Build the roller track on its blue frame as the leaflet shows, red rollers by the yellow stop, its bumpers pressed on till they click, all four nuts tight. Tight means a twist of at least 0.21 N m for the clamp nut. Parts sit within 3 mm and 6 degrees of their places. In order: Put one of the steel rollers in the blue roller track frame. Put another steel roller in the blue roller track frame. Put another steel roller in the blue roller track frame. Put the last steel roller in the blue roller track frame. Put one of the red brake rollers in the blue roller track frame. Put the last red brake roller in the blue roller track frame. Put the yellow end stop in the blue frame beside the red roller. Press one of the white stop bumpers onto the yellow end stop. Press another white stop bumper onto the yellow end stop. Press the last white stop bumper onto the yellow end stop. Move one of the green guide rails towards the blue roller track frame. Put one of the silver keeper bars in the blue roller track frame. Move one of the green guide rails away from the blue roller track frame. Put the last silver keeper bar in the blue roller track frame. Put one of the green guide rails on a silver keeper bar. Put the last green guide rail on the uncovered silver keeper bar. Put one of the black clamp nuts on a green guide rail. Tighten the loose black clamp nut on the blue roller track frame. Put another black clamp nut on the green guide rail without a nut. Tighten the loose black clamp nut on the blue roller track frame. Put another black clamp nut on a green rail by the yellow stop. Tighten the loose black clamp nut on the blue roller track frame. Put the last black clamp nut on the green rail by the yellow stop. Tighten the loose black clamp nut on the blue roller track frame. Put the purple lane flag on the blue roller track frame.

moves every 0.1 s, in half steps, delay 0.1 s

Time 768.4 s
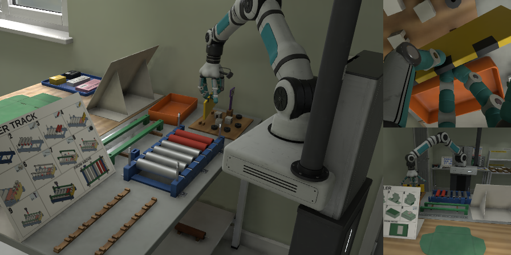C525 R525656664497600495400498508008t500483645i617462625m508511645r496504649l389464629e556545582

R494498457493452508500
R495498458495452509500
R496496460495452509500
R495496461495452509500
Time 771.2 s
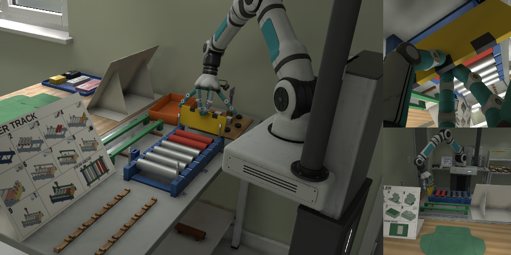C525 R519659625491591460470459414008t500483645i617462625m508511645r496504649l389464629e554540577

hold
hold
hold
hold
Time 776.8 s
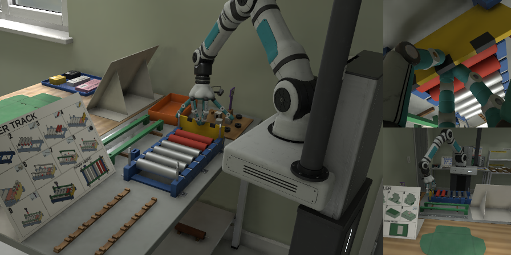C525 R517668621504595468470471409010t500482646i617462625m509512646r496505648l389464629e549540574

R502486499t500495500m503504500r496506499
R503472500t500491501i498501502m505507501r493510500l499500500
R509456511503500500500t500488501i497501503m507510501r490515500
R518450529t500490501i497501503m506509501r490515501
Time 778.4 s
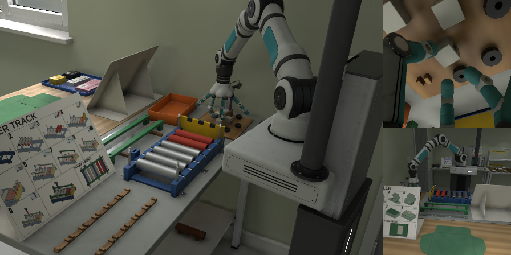C525 R538677664500600499471499404044t500470647i613463629m517524647r483524646l388463629e559551587

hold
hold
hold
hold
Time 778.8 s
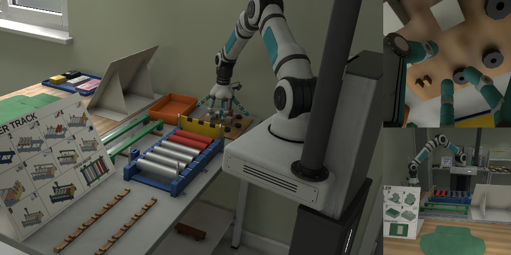C525 R538678664500600500471500404044t500470647i613463629m517524647r483524646l388463629e559551587

R500486497t500501500m500499500
R500470497500504500500t500506498i498501502m497495498r503496498l501500501
R499450498500522500500t500501500i500501500m499499500r500499500l499500500
R499438498500544500500t500504499i499501501m498497499r502497499l500500501
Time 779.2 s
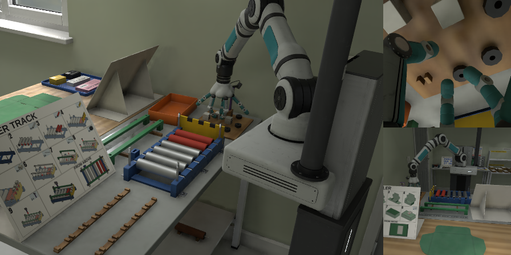C525 R538675664500600500470500405041t500472646i613463629m517523646r483524646l388463629e560549586

R500434500500566500500t500508496i496501504m495494497r504494497l505502504
R498438501500580500500t500499500i501499499m500500501r500501500l501500500
R497446502500586500500r499502501l498499498
R495454504500588500500t500494503m503504502
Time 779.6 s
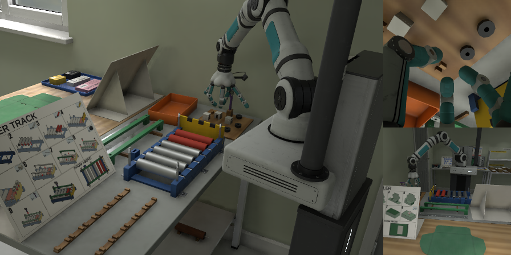C525 R538662664500600500432500427030t500478644i611464631m513519645r486519644l391465632e561543582

R497462505500590500500i501500499
R495466507500590500500
R495470507500588500500r500500501
R493472508500588500500
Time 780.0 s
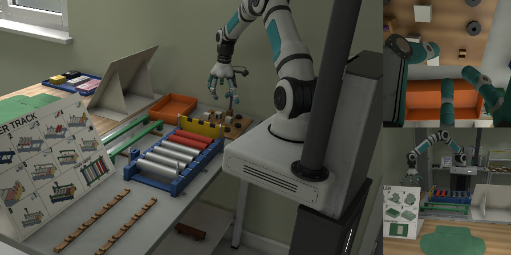C525 R537655665500600500403500477039t500472647i613463629m516522647r484523646l387463629e561540580

R492476509500588500500
R489478511500588500500
R488486514500590500500
R488492517500590500500
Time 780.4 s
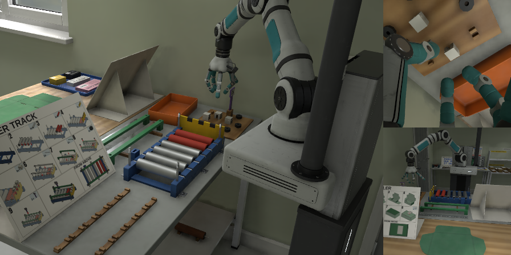C525 R535649668501600500412500548040t500472647i613463629m516523647r484523647l387463629e560541580

R487500516500588500500
R487504516501588502500
R489512511501588502500
R490514510500588500500
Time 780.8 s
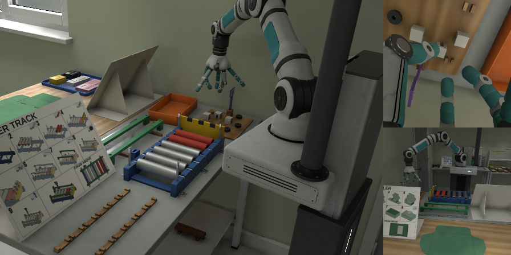C525 R532649672501600500461500592040t500472647i613463629m516523647r484523647l387463629e559544583

R493518508500590500500
R493520508501590502500
R494522505501588502500
R495524504500588500500
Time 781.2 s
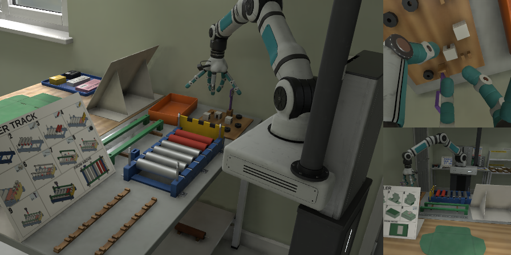C525 R530653674500600500526500596040t500472647i613463629m516523647r484523647l387463629e557549585

R497526502500588500500
R497528502500588500500
R497530502502590499500
R498534501502590499500
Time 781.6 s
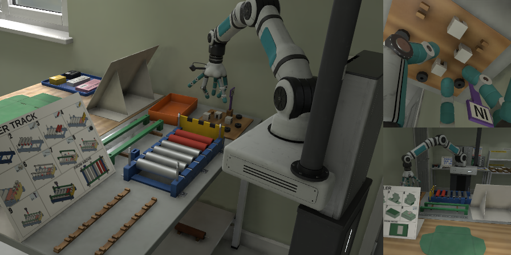C525 R529658675500600499574501567040t500472647i613463629m516523647r484523647l387463629e556553588

R498540501501588502500
R498546501501586502500
R499550498500578500500
R499550498500566500500
